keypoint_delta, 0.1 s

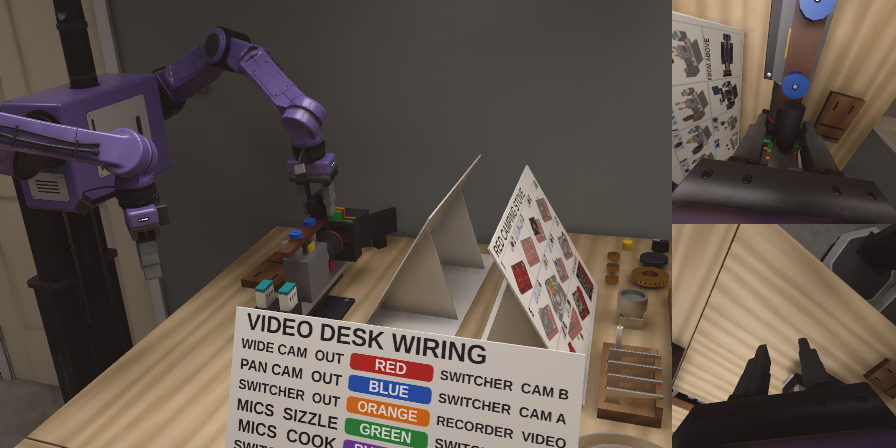R -371 505 1112, 0 100 -1, -39 0 92, 38. L -76 524 1404, 6 99 13, -93 1 37, 44. Base. Camera 755, -3 37 93, 100 8 0

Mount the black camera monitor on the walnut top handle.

R500500500 L498494500501500500501500500 B500500500
